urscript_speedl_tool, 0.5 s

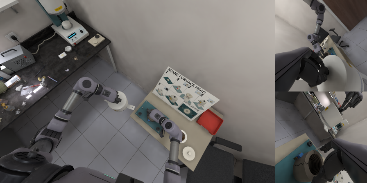R 128 854 132, 11 95 29, -82 -8 57, 96, tips 15 -12 123, 26 102 126, 5 106 126, -11 40 66, -27 37 59. L -148 695 216, 25 95 20, -85 12 51, 23, tips 15 -28 124, 22 -66 126, 5 -65 125, -12 -43 55, -28 -40 51. Base. Camera 1781, 0 93 36, 100 0 0

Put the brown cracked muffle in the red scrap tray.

speedl(in_tool([0.017, 0.002, 0.060, 0.00, 0.00, 0.00]), a=5) # right
rq_move(0) # right
set_thumb([0.000, 0.000, 0.000]) # right
set_index([0.000, 0.000, 0.000]) # right
set_middle([0.000, 0.000, 0.000]) # right
set_ring([0.000, 0.000, 0.000]) # right
set_little([0.000, 0.000, 0.000]) # right
speedl(in_tool([0.000, 0.000, 0.000, 0.00, 0.00, 0.00]), a=5) # left
rq_move(234) # left
set_thumb([0.000, 0.000, 0.000]) # left
set_index([0.000, 0.000, 0.000]) # left
set_middle([0.000, 0.000, 0.000]) # left
set_ring([0.000, 0.000, 0.000]) # left
set_little([0.000, 0.000, 0.000]) # left
set_base([0.000, 0.000, 0.000])
